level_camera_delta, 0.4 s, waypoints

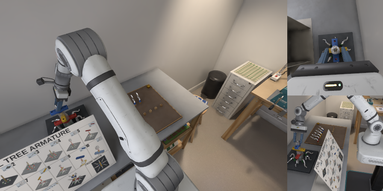R -461 576 475, -42 87 -28, -55 0 83, 41. Base. Camera 781, 0 72 69, 100 0 0

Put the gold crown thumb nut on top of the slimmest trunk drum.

R540488530499499500500 B500500499
